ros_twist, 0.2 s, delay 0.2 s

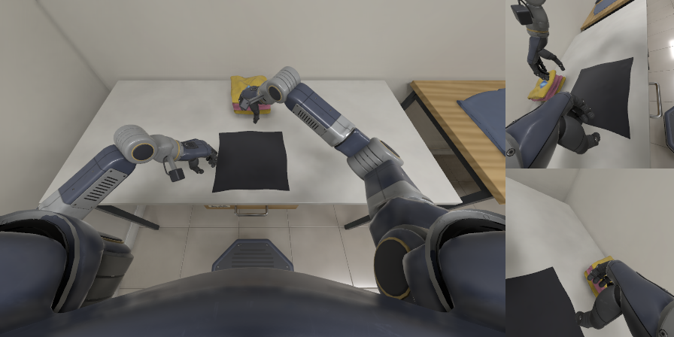R 611 13 953, 12 7 -99, 81 57 14, 65, tips 15 7 124, 21 86 126, 4 87 125, -13 86 121, -27 89 109. L 393 159 912, -1 -1 -100, -66 75 0, 28, tips 15 -25 124, 21 -68 125, 4 -68 125, -12 -69 122, -28 -71 109. Base. Head 0 60. Camera 100 1 1414, 50 0 -87, 0 -100 0

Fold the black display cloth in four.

right_twist: {linear: {x: 0.000, y: 0.087, z: -0.062}, angular: {x: -0.05, y: 0.05, z: 0.27}}
right_gripper: {position: 0.032}
right_thumb: {thumb_x: 0.000, thumb_y: 0.021, thumb_z: 0.000}
right_index: {index_x: 0.000, index_y: -0.021, index_z: 0.000}
right_middle: {middle_x: 0.000, middle_y: -0.019, middle_z: 0.000}
right_ring: {ring_x: 0.000, ring_y: -0.018, ring_z: 0.000}
right_little: {little_x: 0.000, little_y: -0.019, little_z: 0.000}
left_twist: {linear: {x: -0.022, y: -0.013, z: -0.039}, angular: {x: 0.02, y: 0.01, z: -0.12}}
left_gripper: {position: 0.028}
left_thumb: {thumb_x: 0.000, thumb_y: 0.000, thumb_z: 0.000}
left_index: {index_x: 0.000, index_y: 0.000, index_z: 0.000}
left_middle: {middle_x: 0.000, middle_y: 0.000, middle_z: 0.000}
left_ring: {ring_x: 0.000, ring_y: 0.000, ring_z: 0.000}
left_little: {little_x: 0.000, little_y: 0.000, little_z: 0.000}
cmd_vel: {linear: {x: 0.000, y: 0.000}, angular: {z: 0.00}}
head: {pan: 0.00, tilt: 0.00}
